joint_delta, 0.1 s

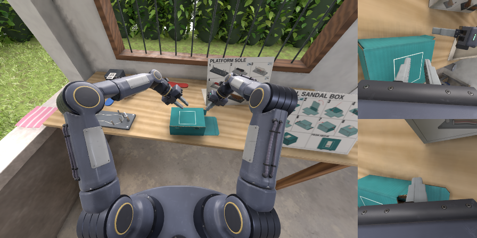R joints -1 51 -13 62 16 69 -11, 612 -187 50, 1 43 -90, -4 -90 -43, 0. L joints -2 49 20 72 8 57 9, 565 -32 127, -3 -67 -74, -3 -74 68, 28. Torso joints 405. Base. Head 0 51. Camera 50 -1 634, 63 0 -77, 0 -100 0

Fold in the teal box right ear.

R500504496510505486492501 L500516496505495483494500 B500500500 E499500
